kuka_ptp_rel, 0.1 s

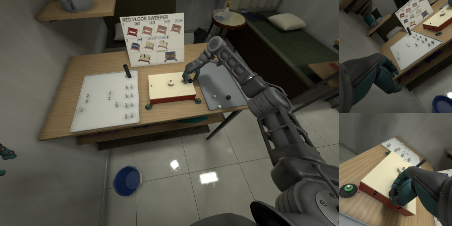R joints 66 45 -52 54 100 -84 -71, 641 -367 919, -1 1 -100, 28 96 1, 25, tips 16 26 125, 24 66 125, 6 66 125, -10 40 66. L joints 15 61 19 121 74 -97 6, 451 407 1081, 1 1 -100, -95 30 -1, 28, tips 15 -25 125, 24 -69 126, 7 -69 126, -10 -40 66. Torso joints 299. Base. Head -25 61. Camera 220 -27 1445, 44 -20 -88, -42 -91 0

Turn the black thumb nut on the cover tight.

R: PTP_REL {A1 -1.56, A2 3.55, A3 -1.08, A4 6.14, A5 -0.29, A6 6.48, A7 9.93}
R: GRIP(7.8)
R: SET_thumb({thumb_x 0.4, thumb_y 1.2, thumb_z -1.6})
R: SET_index({index_x 0.0, index_y 0.6, index_z -1.0})
R: SET_middle({middle_x -0.2, middle_y -4.4, middle_z -1.0})
L: PTP_REL {A1 0.15, A2 0.07, A3 -0.13, A4 -0.10, A5 0.02, A6 0.04, A7 -0.02}
L: GRIP(28.6)
